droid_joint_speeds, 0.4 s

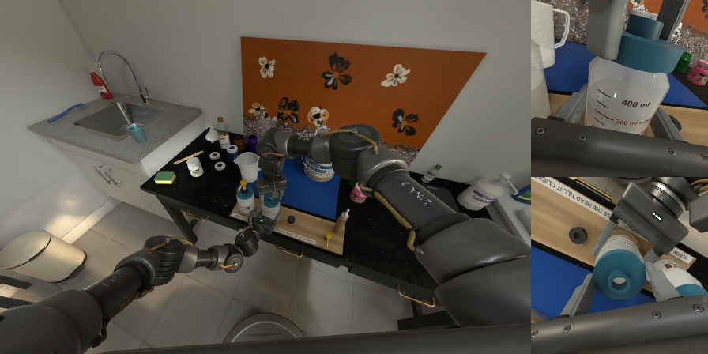R joints 85 -1 -108 59 -72 5 135, 586 -52 138, -1 0 -100, -28 96 0, 70. L joints 43 6 -112 61 49 -22 -118, 594 -57 59, 84 -53 -14, -53 -85 0, 79. Torso joints 810. Base. Head -3 46. Camera 130 -4 747, 69 -4 -72, -5 -100 0

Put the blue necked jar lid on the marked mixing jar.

[-0.06, 0.01, 0.14, -0.04, -0.09, -0.11, 0.50, 0.23, 0.00, 0.00, 0.00, 0.00, 0.00, 0.00, 0.00, 0.32, 0.000, 0.000, 0.000, 0.000, 0.00, 0.00]
